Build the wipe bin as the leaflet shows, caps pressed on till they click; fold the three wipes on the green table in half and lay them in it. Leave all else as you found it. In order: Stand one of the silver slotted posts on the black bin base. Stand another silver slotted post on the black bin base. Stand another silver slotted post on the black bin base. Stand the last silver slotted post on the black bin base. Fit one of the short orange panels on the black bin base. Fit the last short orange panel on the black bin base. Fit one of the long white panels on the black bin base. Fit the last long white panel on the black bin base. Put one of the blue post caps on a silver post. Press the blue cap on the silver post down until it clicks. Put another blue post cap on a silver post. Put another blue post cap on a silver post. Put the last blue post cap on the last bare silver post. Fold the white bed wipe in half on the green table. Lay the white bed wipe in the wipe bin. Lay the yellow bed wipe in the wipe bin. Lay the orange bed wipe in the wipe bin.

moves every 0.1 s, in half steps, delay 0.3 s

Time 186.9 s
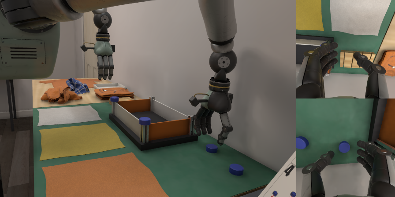C513 R554571421498600504456495590056t500462645i523536647m500536646r477536646e524466358 L451536507499600501456499590040t500529645i523473647m500472647r477473646e407453563

hold
hold
R501500499
R504504498
R501506499
R499506499
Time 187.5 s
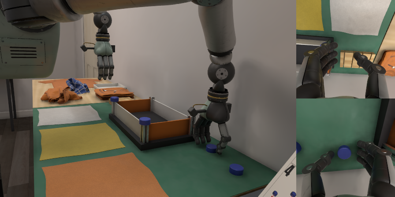C513 R554577421498600504456496590056t500462645i523536647m500536646r477536646e525470360 L451536507499600500456499590040t500529645i523473647m500472647r477473646e407453563

hold
hold
R499502499501502501500t500504500i500496500m500497500r500497500
Rt500505500i500495500m500495500r500495500
Ri500495500m500495500
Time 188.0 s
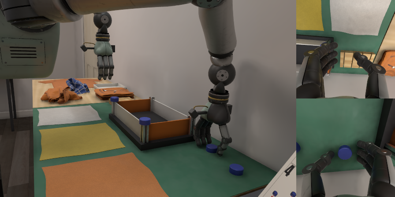C513 R555578421499600504456496590056t500462645i523536647m500536646r477536646e525470360 L451536507499600500456499590040t500529645i523473647m500472647r477473646e407453563

Rt500505500i500495500m500495500r500495500
Rt500505500i500495500m500495500r500495500
Rt500505500i500494500m500495500r500495500
Rt500505500i500494500m500495500r500495500
Rt500505500i500494500m500495500r500495500
